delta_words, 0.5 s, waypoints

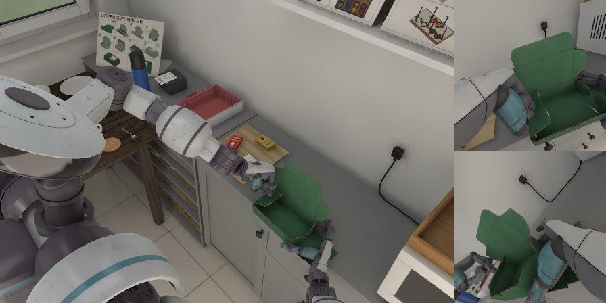R 253 1126 761, -56 3 83, 83 4 56, 119, tips -1 -23 144, 30 160 130, 7 123 155. L 141 1069 890, 26 95 -17, -78 10 -62, 0, tips 29 -54 100, 26 -60 154, 8 -54 93. Base. Camera 1958, -1 69 72, 100 1 0

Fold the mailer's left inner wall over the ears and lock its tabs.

R left 2 down 6 near 1 tipaway 2 tipleft 2t500504501i500500500m500492501 L right 9 down 23 near 11 tipaway 5 ccw 1 tipleft 5t500500499i500500500m501500501 B500500500
